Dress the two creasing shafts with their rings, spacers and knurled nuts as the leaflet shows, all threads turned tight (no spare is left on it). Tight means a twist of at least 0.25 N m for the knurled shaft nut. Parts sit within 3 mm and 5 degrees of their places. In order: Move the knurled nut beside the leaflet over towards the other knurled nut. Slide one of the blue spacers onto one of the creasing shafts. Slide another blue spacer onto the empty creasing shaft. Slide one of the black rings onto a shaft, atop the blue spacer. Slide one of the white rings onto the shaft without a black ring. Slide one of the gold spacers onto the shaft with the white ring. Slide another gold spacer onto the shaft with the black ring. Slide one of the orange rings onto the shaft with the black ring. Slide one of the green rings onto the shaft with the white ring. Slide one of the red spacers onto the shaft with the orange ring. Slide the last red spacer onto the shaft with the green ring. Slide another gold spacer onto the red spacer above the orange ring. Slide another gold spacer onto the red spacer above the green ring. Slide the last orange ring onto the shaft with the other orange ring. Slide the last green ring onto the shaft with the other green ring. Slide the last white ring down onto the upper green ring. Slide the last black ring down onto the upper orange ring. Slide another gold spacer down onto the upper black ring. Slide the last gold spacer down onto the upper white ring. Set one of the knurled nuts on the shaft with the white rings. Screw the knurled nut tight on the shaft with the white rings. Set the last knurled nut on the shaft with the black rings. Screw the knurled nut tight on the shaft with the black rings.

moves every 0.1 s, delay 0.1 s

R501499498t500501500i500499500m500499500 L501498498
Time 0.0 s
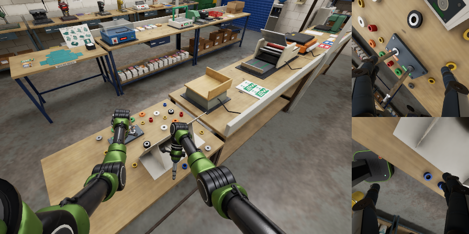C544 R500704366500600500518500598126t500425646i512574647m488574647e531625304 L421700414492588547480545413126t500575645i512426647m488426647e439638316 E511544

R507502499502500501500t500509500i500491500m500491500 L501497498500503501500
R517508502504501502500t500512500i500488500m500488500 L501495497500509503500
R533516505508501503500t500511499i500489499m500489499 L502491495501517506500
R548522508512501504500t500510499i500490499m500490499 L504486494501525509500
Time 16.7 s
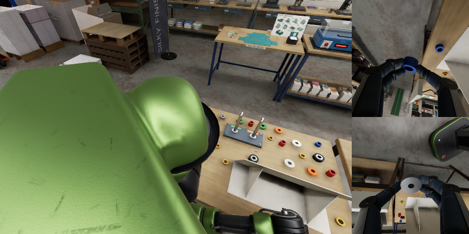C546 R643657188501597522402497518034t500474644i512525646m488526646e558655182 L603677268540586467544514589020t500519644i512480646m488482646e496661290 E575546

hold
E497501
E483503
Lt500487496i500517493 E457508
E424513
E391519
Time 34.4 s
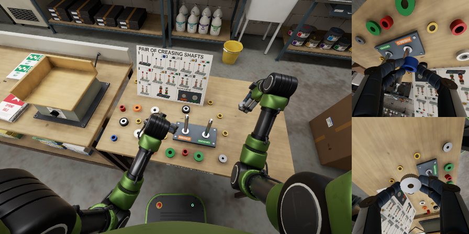C559 R581653363479597507457497410034t500473645i512525646m488525646e564652279 L493674346543586529426514566021t500520644i512481646m488483646e444658248 E500558

B512511489
B508508492
hold
hold
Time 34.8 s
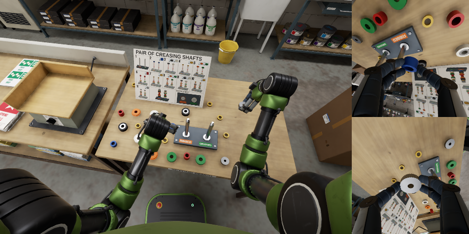C559 R581653363479598507457497410034t500473645i512525646m488525646e565652279 L493674346543586529426514566021t500520644i512481646m488483646e444658248 E500558

hold
hold
hold
hold
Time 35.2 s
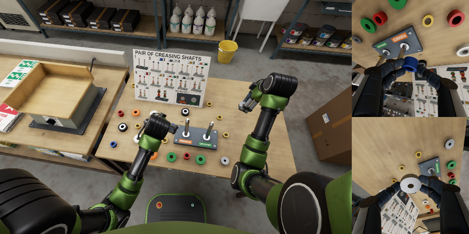C559 R581653363479597507457497410034t500473645i512525646m488525646e564652279 L493674346543586530426514566021t500520644i512481646m488483646e443658249 E500558

R499501497500502500500 L499495500
R501504494500505500500 L500488499500501500500
R503509488500511500500 L505475500500503500500
R505514484500516499500 L510466501500505500500
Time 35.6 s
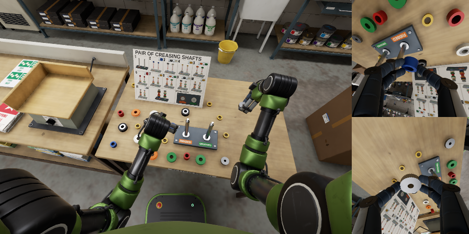C559 R581654363479597508455497411034t500473645i512525646m488525646e564652278 L493673346543586529427514566021t500520644i512481646m488483646e444658249 E500558

R505518481500520499500 L520460505500507500500
R505521479500521499500 L529462508500507500500
R506521479500522500500 L537470510500507500500
R506522478500522500500 L539480510500507499500
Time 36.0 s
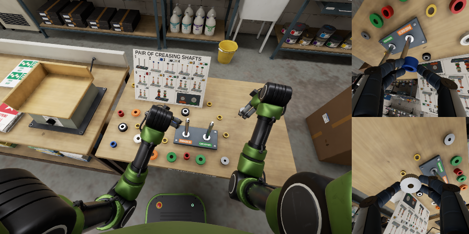C559 R583660358481598512437497422034t500473645i512525646m488525646e561655270 L499661348544586526431514571021t500520644i512481646m488483646e449657258 E500558

R506521478499522499500 L533490507
R506521478499522499500 L523495505500503499500
R505521479499522499500
R505521479500522499500
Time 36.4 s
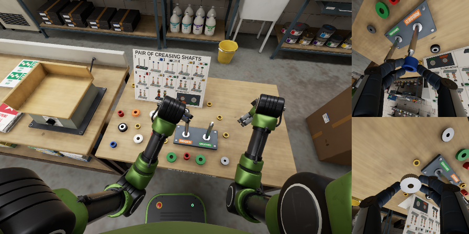C559 R585668350485598516419497441034t500473645i512525646m488525646e557657260 L511656351546585523436514575021t500520644i512481646m488483646e456655266 E500558

R505521479500522499500 L500499499
R505521478500522499500
R506521478499523499500
R506522479499523500500
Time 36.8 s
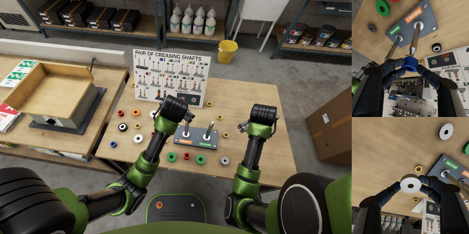C559 R588675344491598519407498464034t500473645i512525646m488525646e555658252 L512656351547585523436514576021t500520644i512481646m488483646e457655267 E500558

R506522479499522500500
R505521479500522499500
R505521479500522499500
R505521479499522499500
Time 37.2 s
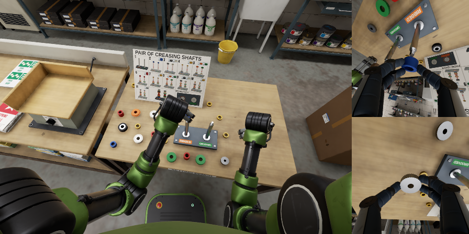C559 R590683337496598520400498490034t500473645i512525646m488525646e553658246 L512656351547585523436514576021t500520644i512481646m488483646e457655267 E500558

R506520480499521500500
R505519481499520499500
R504515484500516499500
R502510489500511499500
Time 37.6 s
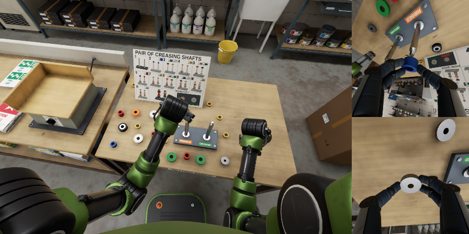C559 R592691330501598520401498516034t500473645i512525646m488525646e552658242 L512656351547585523436514576021t500520644i512481646m488483646e457655267 E500558

R501504494500506500500
hold
hold
hold
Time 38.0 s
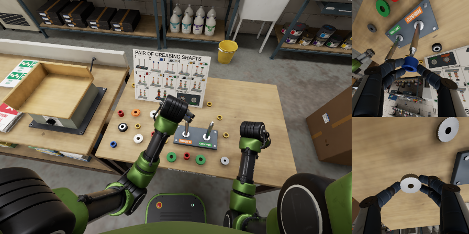C559 R593694328504598519403499526034t500473645i512525646m488525646e552658240 L512656351547585523436514576021t500520644i512481646m488483646e457655267 E500558

R499506499 L499503499500500498500
R499514498 L499506498501500496500
R500528498 L498510498501500494500t500486495i500516494m500510497
R500537498 L498511498502500493500
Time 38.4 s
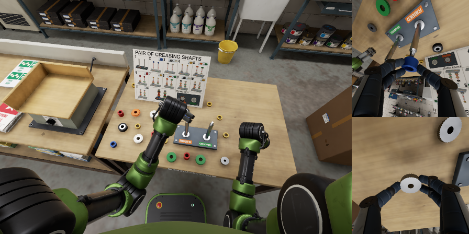C559 R593697328504598519403499526034t500473645i512525646m488525646e551658240 L512657351549584523437516576021t500520644i512481646m488483646e456655266 E500558

R500537498 L497513498502500493500
R499530498 L498514498502500494500
R500519499 L499516498501500496500
R500512499t500515496i500488497m500488497 L499518499
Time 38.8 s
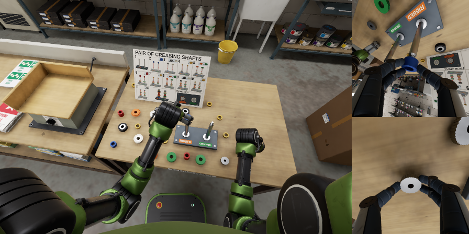C559 R593709327504598519403499526034t500473645i512525646m488525646e551658238 L512661351555580525438519576021t500520644i512481646m488483646e452657261 E500558

R500506499t500505499i500496499m500496499 L499525499500500499500t500487496i500515494m500509497
Rt500499500i500501500m500501500 L499533499
Rt500498500i500502500m500502500 L499546499
Rt500497500i500503500m500503500 L499555499m500508497
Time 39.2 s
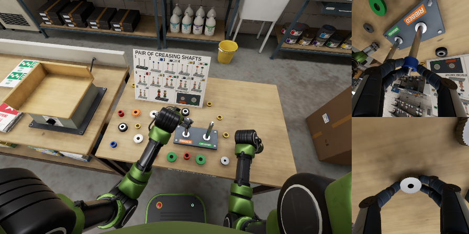C559 R593711328504598519403499526038t500472645i512526646m488527646e551657238 L512671351556579525438520576021t500520645i512481646m488483646e449657258 E500558

Rt500496500i500504500m500504500 L499563499
R499499500t500492500i500509500m500509500 L499564499t500489496i500515495
R499493500m500507500 L499558499
R499485500 L499548499
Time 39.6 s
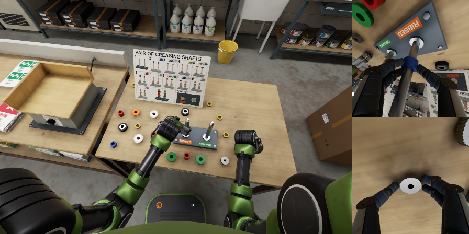C559 R593711328504598519403499526050t500466645i512532646m488533646e551658238 L512691351556579525438520576021t500519645i512480646m488482646e446658252 E500558

R500471499 L499534499
R500461499 L499522499t500491497i500511496m500507497
R500462499 Lt500497499i500504499m500502499
R499470499 L499504499t500501500i500499500m500499500
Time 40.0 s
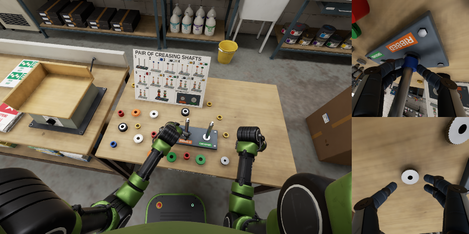C559 R593702328504598519403499526056t500463645i512536646m488536646e551658239 L512703351556579525438520576021t500520645i512480646m488482646e445658251 E500558

R499483499 Lt500502500i500498500m500498500
Lt500503500i500497500m500497500
Lt500504500i500496500m500496500
R500499499 Lt500508500i500491500m500489500
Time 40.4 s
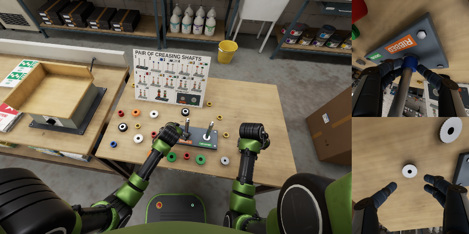C559 R593696327504598519403499526056t500463645i512536646m488536646e551658240 L512704351556579525438520576027t500522645i512477646m488479646e445658251 E500558

Li500494500m500488500
Lt500505500i500496500m500492500
Lt500503501m500498500
hold
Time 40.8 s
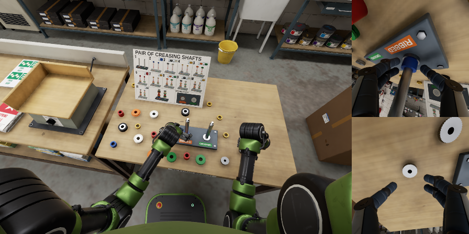C559 R593696327504598519403499526056t500463645i512536646m488536646e551658240 L512704351556579525438520576044t500531645i512470646m488469646e445658251 E500558

L500498500
hold
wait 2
L496494495
L491488491t500501500i500498500m500499500
